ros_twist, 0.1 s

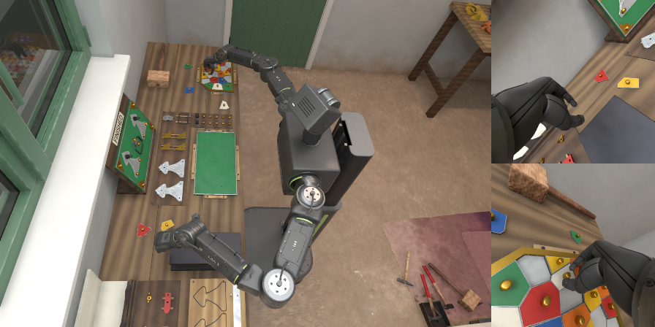R 422 -764 35, 1 -1 -100, 79 -61 1, 9, tips 12 24 105, 13 55 105, 5 36 62, -8 34 56, -18 33 50. L 538 294 141, 0 0 -100, -98 18 0, 10, tips 13 -24 105, 13 -56 105, 5 -36 62, -8 -34 56, -18 -33 50. Base. Camera 406 711 1251, -11 -57 -81, -99 4 11

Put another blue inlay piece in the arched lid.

right_twist: {linear: {x: -0.002, y: -0.002, z: -0.005}, angular: {x: 0.00, y: 0.00, z: 0.00}}
right_gripper: {position: 0.010}
right_thumb: {thumb_x: 0.000, thumb_y: 0.000, thumb_z: 0.000}
right_index: {index_x: 0.000, index_y: 0.000, index_z: 0.000}
right_middle: {middle_x: 0.000, middle_y: 0.000, middle_z: 0.000}
right_ring: {ring_x: 0.000, ring_y: 0.000, ring_z: 0.000}
right_little: {little_x: 0.000, little_y: 0.000, little_z: 0.000}
left_twist: {linear: {x: 0.000, y: 0.000, z: 0.000}, angular: {x: 0.00, y: 0.00, z: 0.00}}
left_gripper: {position: 0.010}
left_thumb: {thumb_x: 0.000, thumb_y: 0.000, thumb_z: 0.000}
left_index: {index_x: 0.000, index_y: 0.000, index_z: 0.000}
left_middle: {middle_x: 0.000, middle_y: 0.000, middle_z: 0.000}
left_ring: {ring_x: 0.000, ring_y: 0.000, ring_z: 0.000}
left_little: {little_x: 0.000, little_y: 0.000, little_z: 0.000}
cmd_vel: {linear: {x: 0.000, y: 0.000}, angular: {z: 0.00}}
